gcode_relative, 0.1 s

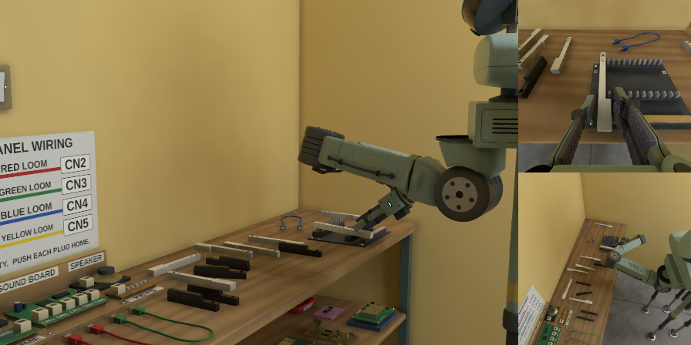R 475 -451 57, 75 -23 -62, -29 -96 0, 30. Base. Camera 316 1278 440, 25 -96 -14, -97 -26 0

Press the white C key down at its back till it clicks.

G91 G1 X-1.0 Y0.1 Z4.0 A0.0 B0.0 C0.0 S36.5
